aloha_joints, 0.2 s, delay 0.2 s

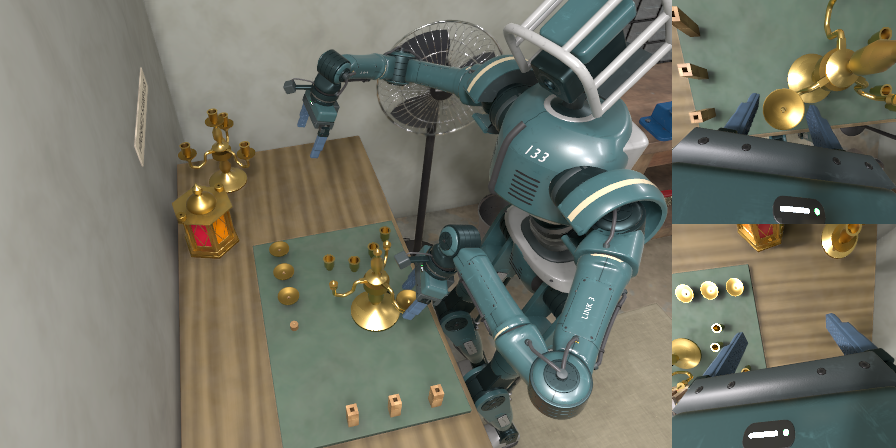R joints 67 60 -47 107 -112 103 31, 497 -338 282, 33 -8 -94, 8 -99 11, 110. L joints 70 48 -81 136 -125 86 68, 376 124 159, 37 -12 -92, -30 -95 1, 66. Torso joints 450. Base. Camera 652 745 1081, -14 -69 -72, -97 23 -3
[1.213, 0.840, -1.420, 2.370, -2.189, 1.501, 1.194, 0.60, 1.174, 1.039, -0.824, 1.869, -1.951, 1.795, 0.540, 1.00, 0.450, 0.000, 0.000, 0.000]

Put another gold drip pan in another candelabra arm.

[1.292, 0.911, -1.334, 2.345, -2.032, 1.538, 1.111, 0.60, 1.113, 0.871, -0.913, 1.767, -2.129, 1.746, 0.808, 0.62, 0.450, 0.000, 0.000, 0.000]
